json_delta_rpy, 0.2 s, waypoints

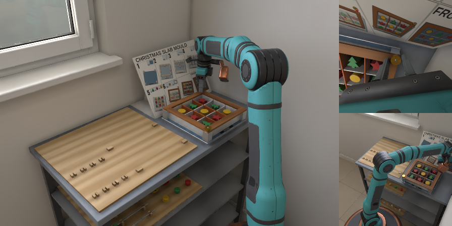R 477 -602 84, 0 0 -100, 4 -100 0, 34. Camera 114 743 753, 32 -80 -51, -93 -38 1

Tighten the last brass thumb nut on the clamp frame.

{"arm": {"position": {"x": 0.4, "y": -0.4, "z": -0.7}, "rotation": {"roll": 0.1, "pitch": 0.0, "yaw": 31.5}}}
